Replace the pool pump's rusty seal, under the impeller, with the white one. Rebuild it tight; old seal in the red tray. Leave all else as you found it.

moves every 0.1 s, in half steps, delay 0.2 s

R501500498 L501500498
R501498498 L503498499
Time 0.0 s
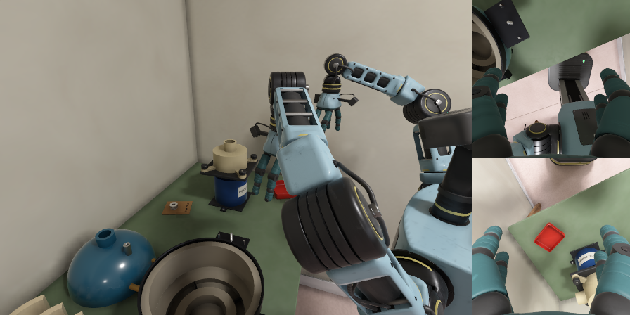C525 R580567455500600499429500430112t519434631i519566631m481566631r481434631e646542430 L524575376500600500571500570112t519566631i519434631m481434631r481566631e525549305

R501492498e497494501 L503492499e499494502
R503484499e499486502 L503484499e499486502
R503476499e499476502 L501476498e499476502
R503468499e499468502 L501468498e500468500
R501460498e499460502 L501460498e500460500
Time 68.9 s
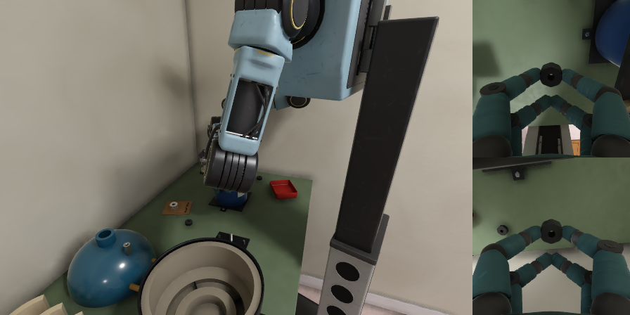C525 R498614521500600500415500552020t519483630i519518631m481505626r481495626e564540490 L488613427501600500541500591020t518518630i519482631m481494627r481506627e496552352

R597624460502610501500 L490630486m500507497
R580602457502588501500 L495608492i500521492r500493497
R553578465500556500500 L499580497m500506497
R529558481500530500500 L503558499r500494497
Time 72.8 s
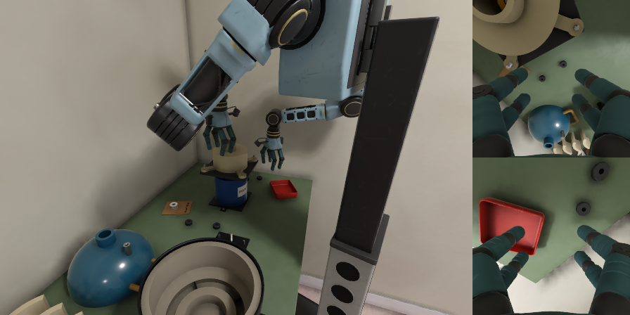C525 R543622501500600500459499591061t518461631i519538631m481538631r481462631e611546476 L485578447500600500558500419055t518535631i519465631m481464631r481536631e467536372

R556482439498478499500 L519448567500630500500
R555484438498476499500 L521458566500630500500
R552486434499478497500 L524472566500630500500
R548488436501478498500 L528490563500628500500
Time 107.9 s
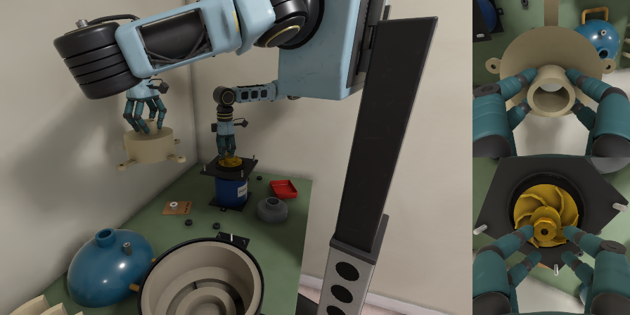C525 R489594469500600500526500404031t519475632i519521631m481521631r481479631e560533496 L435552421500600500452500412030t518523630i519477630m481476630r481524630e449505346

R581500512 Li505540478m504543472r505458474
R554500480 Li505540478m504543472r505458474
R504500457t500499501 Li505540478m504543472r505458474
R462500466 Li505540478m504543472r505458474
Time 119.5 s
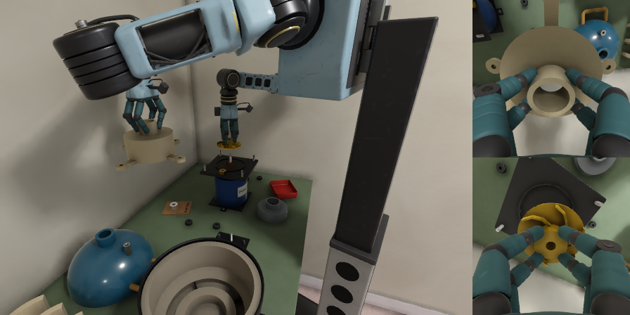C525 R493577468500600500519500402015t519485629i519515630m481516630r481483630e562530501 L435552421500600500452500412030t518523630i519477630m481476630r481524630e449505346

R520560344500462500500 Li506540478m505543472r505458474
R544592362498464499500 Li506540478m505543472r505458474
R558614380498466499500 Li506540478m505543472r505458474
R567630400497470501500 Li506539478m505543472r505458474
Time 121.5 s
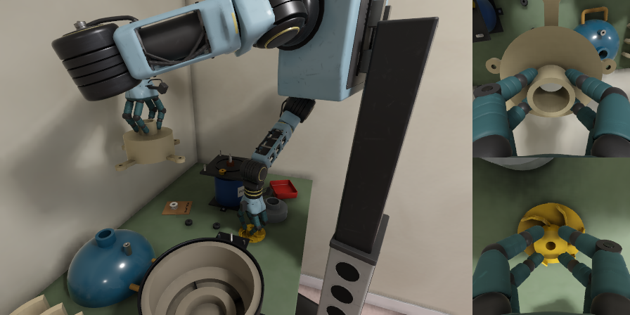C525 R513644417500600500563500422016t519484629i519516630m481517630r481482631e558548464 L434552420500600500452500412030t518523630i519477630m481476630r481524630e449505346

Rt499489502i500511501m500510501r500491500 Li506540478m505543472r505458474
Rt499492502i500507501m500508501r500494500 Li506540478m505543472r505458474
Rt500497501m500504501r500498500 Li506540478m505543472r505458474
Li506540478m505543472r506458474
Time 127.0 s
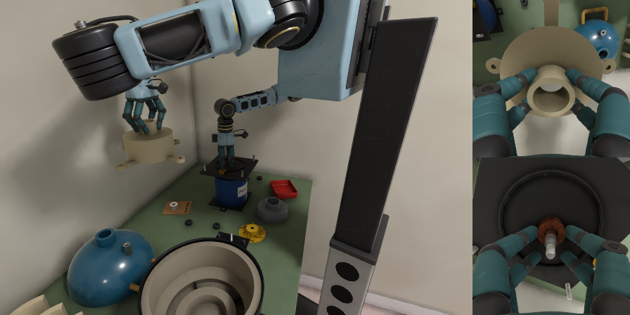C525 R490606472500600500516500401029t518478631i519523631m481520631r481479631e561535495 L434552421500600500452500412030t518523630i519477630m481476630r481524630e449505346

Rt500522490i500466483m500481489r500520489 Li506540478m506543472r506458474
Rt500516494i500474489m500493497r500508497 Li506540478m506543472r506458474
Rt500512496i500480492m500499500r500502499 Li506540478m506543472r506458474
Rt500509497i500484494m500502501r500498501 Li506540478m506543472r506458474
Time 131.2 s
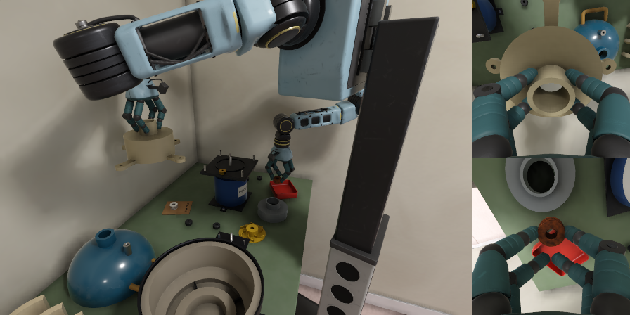C525 R546620464500600499427501568025t518480631i519521631m481508627r481491627e619546467 L435552421500600500452500412030t518523630i519477630m481476630r481524630e449505346

R542544604502594501500i501485495 Li507540478m506543472r506458474
R526530593502568501500i501485495 Li507540478m506543472r506458474
R510516561500538500500i501485495 Li507540478m506543472r506458474
R503506533i501485495 Li507540478m506543472r506458474
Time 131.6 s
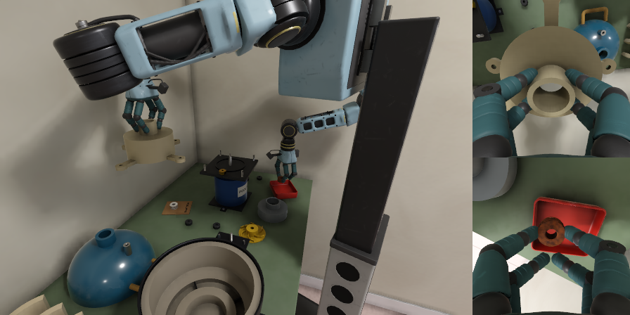C525 R554629480500600500479500598025t518480631i519521631m481508627r481491627e623545461 L435552421500600500452500412030t518523630i519477630m481476630r481524630e449505346

Ri501485495 Li507540478m506543472r506458474
Ri501485495 Li507540478m506543472r506458474
R501498498502500501500i501485495 Li507540478m506543472r506458474
Ri501485495 Li507540478m506543472r506458474
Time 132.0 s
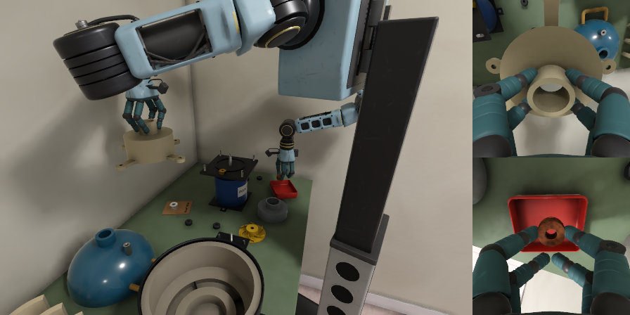C525 R555630486500600499491501600025t518480631i519521631m481508627r481491627e621546461 L434552421500600500452500412030t518523630i519477630m481476630r481524630e449505346

Rt500509498i502485495 Li507540478m506543472r506458474
Ri502485495 Li507540478m506543472r506458474
R503500499i502485495 Li507540478m506543472r506458474
R503502499i502485495 Li507540478m506543472r506458474
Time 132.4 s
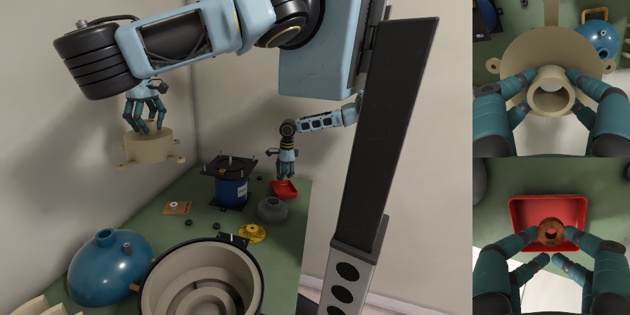C525 R555630486500600500491500600025t518480631i519521631m481508627r481491627e621546461 L435552421500600500452500412030t518523630i519477630m481476630r481524630e449505346

R503514499t500508498i502487496m500502501r500498501 Li507540478m506543472r506458474
R502528501t500507498i502488496m500503501r500497501 Li507540478m506543472r506458474
R500550500t500506498i502489496m500504501r500496501 Li507540478m506543472r506458474
R502564501i502490497m500504501r500496501 Li507540478m506543472r506458474
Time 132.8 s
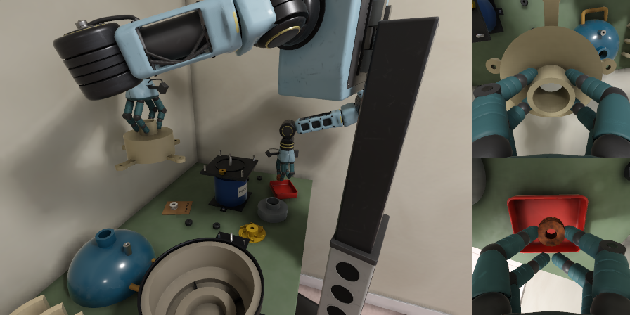C525 R555631486500600500491500600025t518480631i519521631m481509627r481490627e621546461 L435552421500600500452500412030t518523630i519477630m481476630r481524630e449505346

R501566498i502490497 Li507540478m506543472r506458474
R501556498t500508498i502487496m500498500r500502500 Li507540478m506543472r506458474
R501540498t500511497i502482494m500493498r500507498 Li507540478m506543472r506458474
R503528499t500509498i501486496m500494498r500506498 Li507540478m506543472r506458474
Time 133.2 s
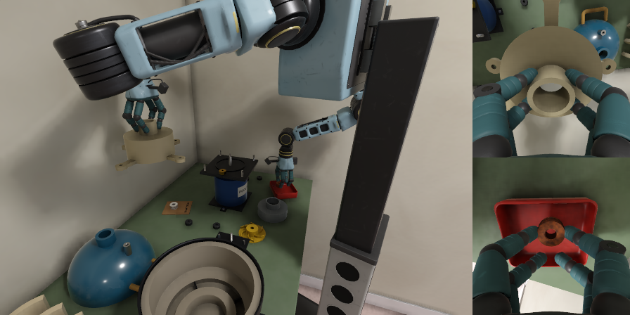C525 R554641486500600500491500600025t518479631i519521631m481512628r481486628e617548460 L434552421500600500452500412030t518523630i519477630m481476630r481524630e449505346

R503516499t500502499i500496499m500501500r500499500 Li507540478m506543472r506458474
R503510499t500498500i500502500m500506501r500494501 Li507540478m506543472r506458474
Rt500496500i500504500m500509502r500491502 Li507540478m506543472r506458474
Rt500495500i500506500m500510502r500490502 Li507540478m506543472r506458474
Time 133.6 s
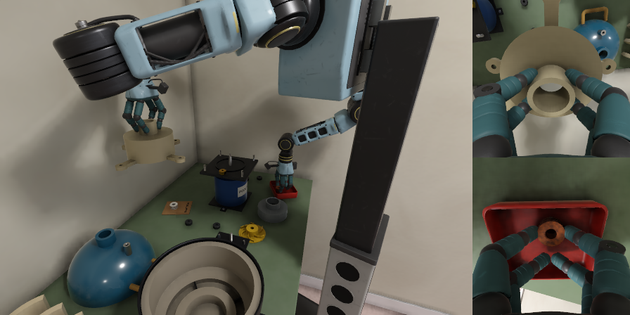C525 R555645486500600500491500600026t518479631i519521631m481508627r481490627e614549460 L435552421500600500452500412030t518523630i519477630m481476630r481524630e449505346

Rt500494500i500507500m500512502r500489502 Li507540478m506543472r506458474
Rt500496500i500504500m500511502r500490502 Li507540478m506543472r506458474
Rm500509502r500492502 Li507540478m506543472r506458474
Li507540478m506543472r506458474
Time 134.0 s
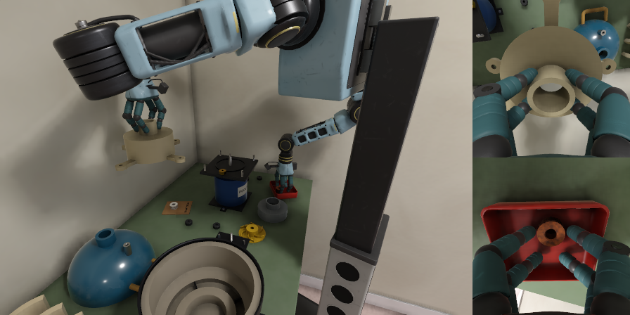C525 R555646486500600500491500600038t518473631i519527631m481520629r481479629e613549460 L434552421500600500452500412030t518523630i519477630m481476630r481524630e449505346

Rr500497501 Li507540478m506543472r506458474
Rm500502501 Li507540478m506543472r506458474
Li507540478m506543472r506458474
Li507540478m506543472r506458474
Li507540478m506543472r506458474
Li507540478m506543472r506458474
Li507540478m506543472r506458474
Li507540478m506543472r506458474
R501500498 Li507540478m506543472r506458474
Li507540478m506543472r506458474
Li507540478m506543472r506458474
Li507540478m506543472r506458474
Li507540478m506543472r506458474
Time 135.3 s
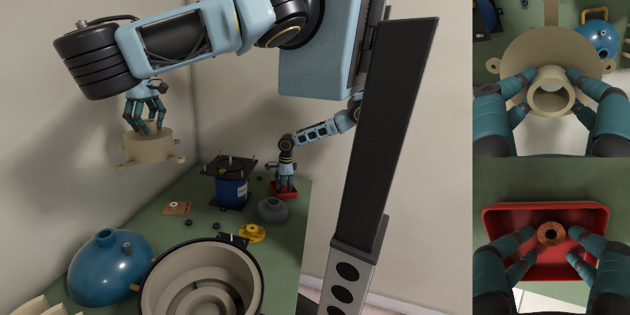C525 R554646486500600500491500600040t518472631i519528631m481527631r481473631e613549460 L435552421500600500452500412030t518523630i519477630m481476630r481524630e449505346

Li507540478m506543472r506458474
Li507540478m506543472r506458474
R503484499 Li507540478m506543472r506458474
R503464499t500499500i500501500m500501500r500498500 Li507540478m506543472r506458474
R501428498t500497500i500503500m500504500r500496500 Li507540478m506543472r506458474
R499392497500498500500e545476508 Li507540478m506543472r506458474
R492362495500490500500m500503500e547472516 Li507540478m506543472r506458474
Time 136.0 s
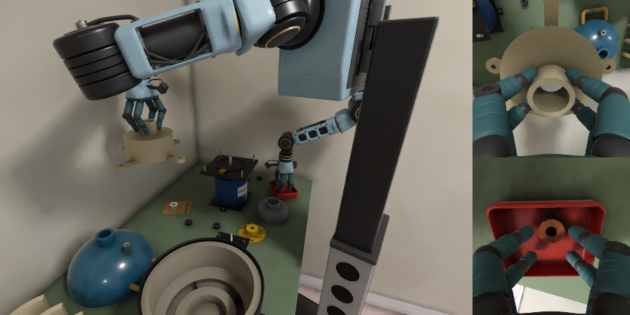C525 R554643486500600500491500600040t518472631i519528631m481528631r481472631e614549460 L434552421500600500452500412030t518523630i519477630m481476630r481524630e449505346

R482346488500480500500e539474525 Li507540478m506543472r506458474
R463346481500458500500 Li507540478m506543472r506458474
R443350475498436499500 Li507540478m506543472r506458474
R420364472498412499500 Li507540478m506543472r506458474
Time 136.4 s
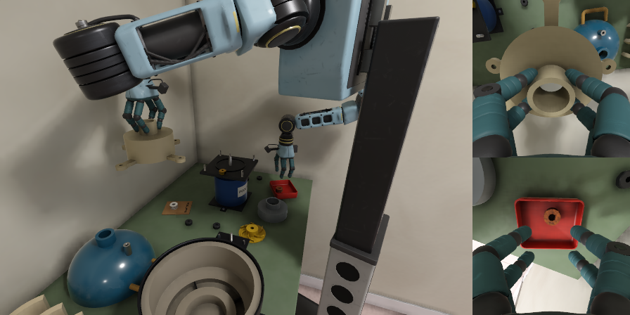C525 R553622485500600500485499599045t518469631i519530631m481531631r481470631e622545462 L435552421500600500452500412030t518523630i519477630m481476630r481524630e449505346

R405380474499394497500 Li507540478m506543472r506458474
R394400479501382498500 Li507540478m506543472r507458474
R390418486500374500500 Li507540478m506543472r507458474
R390432493498370499500 Li507540478m506543472r507458474
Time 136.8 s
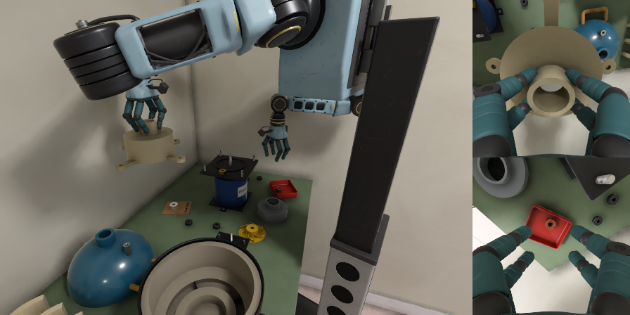C525 R540601481500600500442500581045t518469631i519531631m481531631r481469631e618545471 L435552421500600500452500412030t518523630i519477630m481476630r481524630e449505346

R391444499498368499500 Li507540478m506543472r507458474
R393454507500368500500 Li507540478m506543472r507458474
R395464511500370500500 Li507540478m506543472r507458474
R399470516500372500500 Li507540478m506543472r507458474
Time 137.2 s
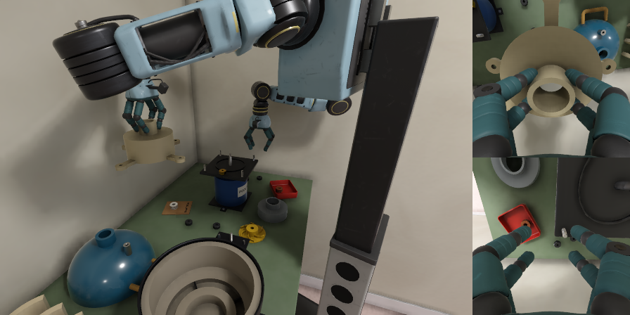C525 R522590479501600500403500524045t518469631i519531631m481531631r481469631e600546484 L434552421500600500452500412030t518523630i519477630m481476630r481524630e449505346

R404476519500372500500 Li507540478m506543472r507458474
R410480525499370502500 Li507540478m506543472r507458474
R414484530499370502500 Li507540478m506543472r507458474
R420488536499370502500 Li507540478m506543472r507458474
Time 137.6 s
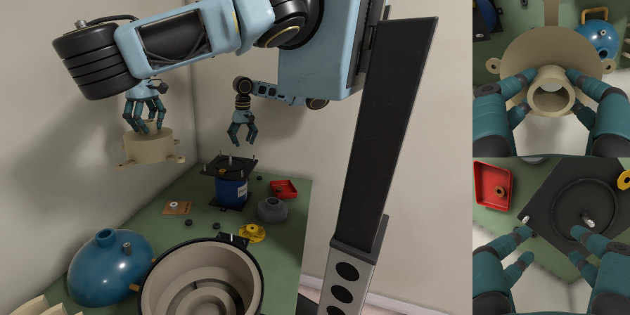C525 R506586482501600500411501454045t518469631i519531631m481531631r481469631e582542493 L434552421500600500452500412030t518523630i519477630m481476630r481524630e449505346

R425490542500370500500 Li507540478m506543472r507458474
R432494549500370500500 Li507540478m506543472r507458474
R440498556500372500500 Li507540478m506543472r507458474
R447500563499372502500 Li507540478m506543472r507458474
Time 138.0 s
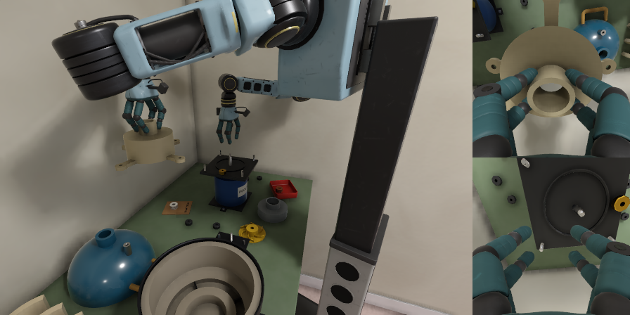C525 R492585487501600500463500407045t518469631i519531631m481531631r481469631e569535498 L434552421500600500452500412030t518523630i519477630m481476630r481524630e449505346

R457502574501374503500 Li507540478m506543472r507458474
R466504578501382503500 Li507540478m506543472r507458474
R478504579501396503500 Li507540478m506543472r507458474
R488504563502424501500 Li507540478m506543472r507458474
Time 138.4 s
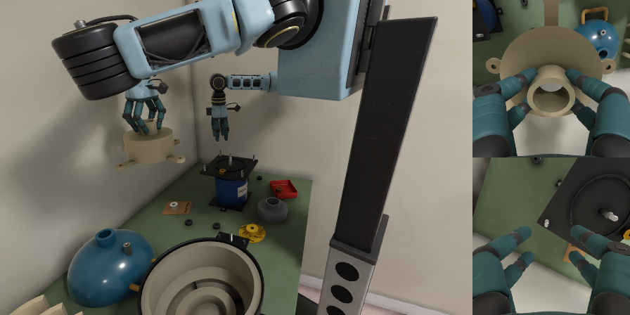C525 R483585497501600499531499405045t518469631i519531631m481531631r481469631e560528502 L434552420500600500452500412030t518523630i519477630m481476630r481524630e449505346

R496502540502456501500 Li507540478m506543472r507458474
Li507540478m506543472r507458475
R504498505 Li507540478m506543472r507458475
Li507540478m506543472r507458474
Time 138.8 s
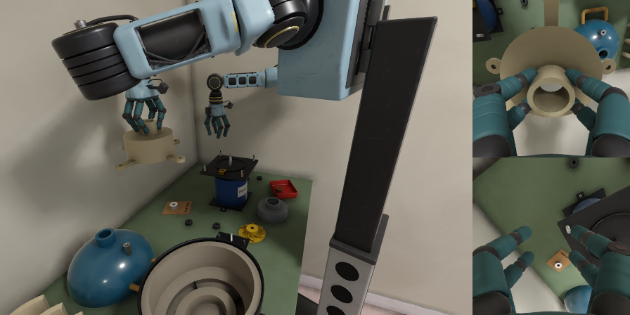C525 R480586507500600500566499425045t518469631i519531631m481531631r481469631e556523503 L434552421500600500452500412030t518523630i519477630m481476630r481524630e449505346

Li507540478m506543472r507458474
Li507540478m506543472r507458474
Li507540478m506543472r507458475
Li507540478m506543472r507458475 B501504505
Li507540478m506543472r507458474 B502514519
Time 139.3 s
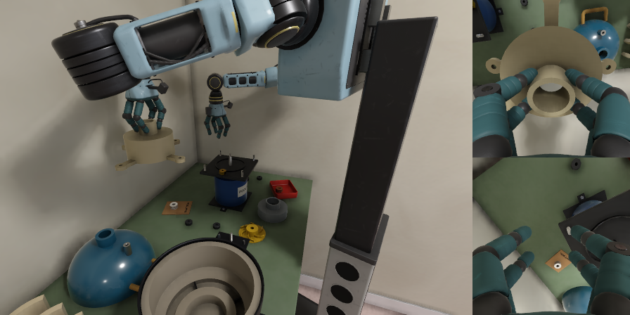C525 R480586507500600500567500426045t518469631i519531631m481531631r481469631e557523503 L434552420500600500452500412030t518523630i519477630m481476630r481524630e449505346

Li507540478m506543472r507458474 B503527537
Li507540478m506543472r507458474 B504539553
Li507540478m506543472r507458475 B504546563
Li507540478m506543472r507458475 B504549566
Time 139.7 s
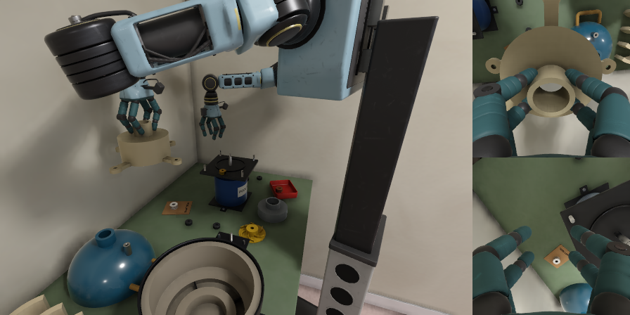C525 R472586501500600499571500429045t518469631i519531631m481531631r481469631e547523499 L431551412500600499457499410030t518523630i519477630m481476630r481524630e448505336

Li507540478m506543472r507458474 B504546562
Lt499475491i507540478m506543472r507458474 B504538552
Li507540478m506543472r507458474 B503526537
Li507540478m506543472r507458474 B501513518
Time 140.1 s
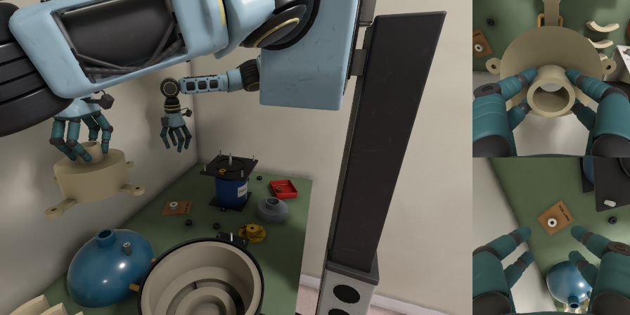C525 R439586464501600501583500444045t518469631i519531631m481531631r481469631e516523480 L415552369501600500474501403030t518523630i519477630m481476630r481524630e448505301

Li507539479m506542473r507459475
Lt499476491i507538480m506541474r507459476
Li507537480m507541474r507460476
Lt499477491i507537481m507540475r507460477
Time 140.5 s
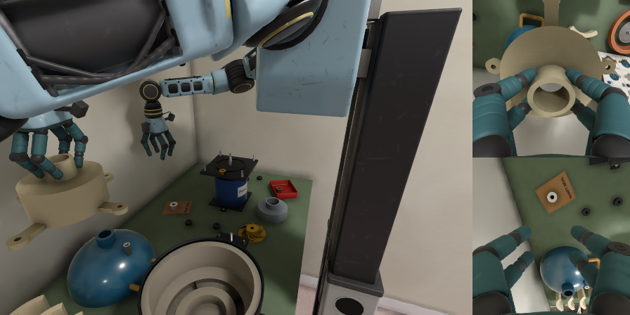C525 R431586451500600501586500449045t518469631i519531631m481531631r481469631e506523472 L413552355500600500481500402030t518523630i519477630m481476630r481524630e449505289

Li507537481m507540475r507461477
Li507537481m507540475r507461477
Li507537481m507540475r507461477
Li507537481m507540475r507461477
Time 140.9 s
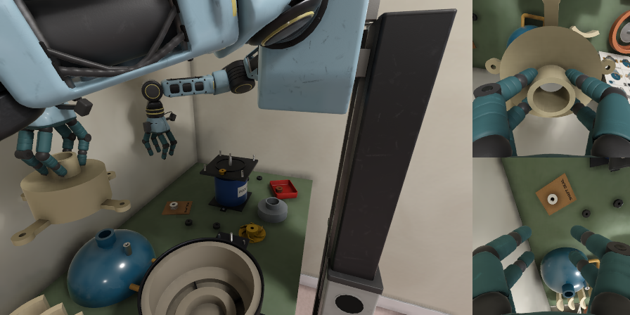C525 R431586452500600500586500449045t518469631i519531631m481531631r481469631e505523471 L414552356500600500480500402030t518523630i519477630m481476630r481524630e450505289

Li507537481m507540475r507461477
Li507537480m506540475r507461477
Li507537480m506540475r507461477
Li507537480m506540475r507460477
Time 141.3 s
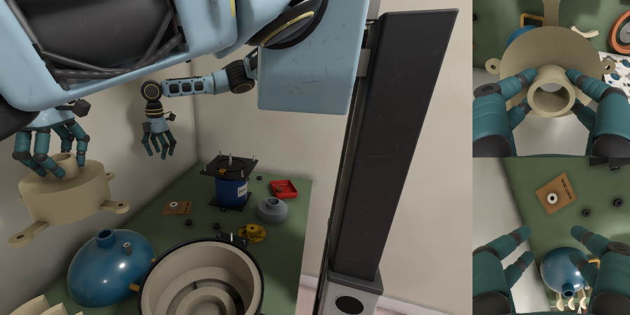C525 R431586452500600500586500449045t518469631i519531631m481531631r481469631e505523471 L414552356500600500480500402030t518523630i519477630m481476630r481524630e450505289

Li507537480m506540475r507460477
R504500500 L504498500i507537480m506540475r507460477
R504510500e497510498 L504506500i507537480m506540475r507460477e498512503
R503524502e497526498 L503522502i507537480m506540475r507460477e498526503
